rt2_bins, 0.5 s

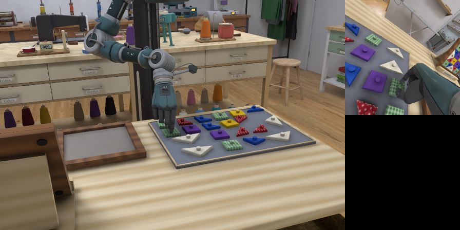R 379 -383 33, 2 0 -100, 70 -71 1, 9, tips 15 30 125, 15 64 125, 6 44 75, -10 40 66, -21 39 60. Base. Camera 1032 -1111 458, -62 70 -36, 76 66 -2

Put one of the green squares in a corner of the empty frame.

0 128 128 128 128 128 128 255 128 131 128 128 123 128 128 128 128 128 128 128 128 128 128 128 128 128
